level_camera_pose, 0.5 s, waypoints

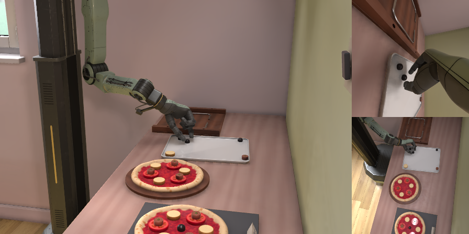R 45 571 1585, 43 79 -43, 71 1 71, 15, tips 20 33 148, 20 81 150, 8 53 89, -13 48 79. Camera 1404, 0 30 96, 100 0 0
R511643646543579457571501571015t500500500i500500500m500500500r500500500

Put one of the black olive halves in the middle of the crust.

R511645646543579457571501571015t500502501i500499500m500500501r500500501
